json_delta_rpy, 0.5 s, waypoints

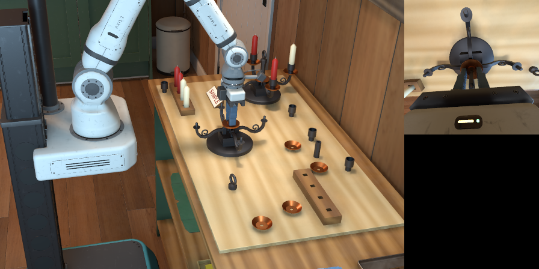R 474 -49 109, 0 0 -100, 1 -100 0, 23. Base. Camera -6 -1535 998, 22 83 -52, 97 -24 3

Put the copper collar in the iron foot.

{"arm": {"position": {"x": -0.2, "y": 0.2, "z": -8.0}, "grip": 0.12}}
